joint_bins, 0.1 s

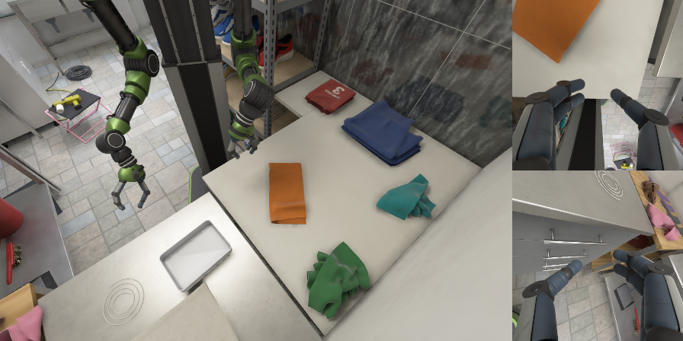R joints 19 -24 104 33 -64 13, 441 -269 926, 80 -16 -58, 27 -76 59, 44, tips 0 -31 145, 12 30 146, -12 30 146. L joints 2 -24 129 36 -87 118, 337 165 1023, 0 0 -100, 44 -90 0, 37, tips 0 27 146, 12 -26 147, -12 -26 146. Torso joints 809. Base. Camera 900 151 1710, -57 6 -82, 14 99 -2

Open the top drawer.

134 131 123 127 126 108 89 128 128 128 128 128 128 128 128 128 128 128 128 128 128 128 74 128 128 128 128 128 128 128 128 128 128 128 128 128
